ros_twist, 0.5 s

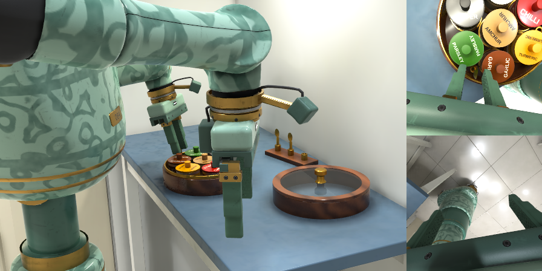R 386 -277 224, 0 0 -100, 0 -100 0, 110. L 155 436 71, 25 -5 -97, -25 -97 -1, 28. Base. Camera 478 -1023 550, -17 94 -29, 99 16 -5

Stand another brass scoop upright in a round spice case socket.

right_twist: {linear: {x: 0.000, y: 0.000, z: 0.000}, angular: {x: 0.00, y: 0.00, z: 0.00}}
right_gripper: {position: 0.110}
left_twist: {linear: {x: 0.008, y: 0.003, z: 0.029}, angular: {x: 0.00, y: 0.00, z: 0.01}}
left_gripper: {position: 0.029}
cmd_vel: {linear: {x: 0.000, y: 0.000}, angular: {z: 0.000}}
